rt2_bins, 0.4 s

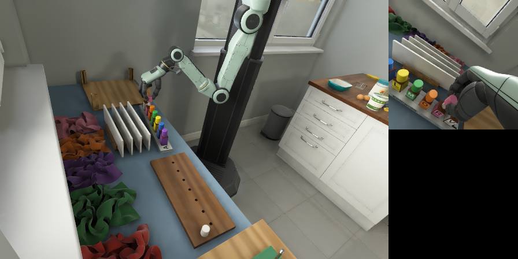R 347 -358 129, 2 -2 -100, 73 -69 3, 16, tips 20 37 148, 31 72 150, 8 73 149, -14 52 67. Base. Camera 1262 152 709, -79 -20 -58, -36 92 17

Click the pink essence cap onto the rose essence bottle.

0 128 127 123 128 128 128 251 128 128 128 128 128 128 128 128 128 128 128 128 128 128 128
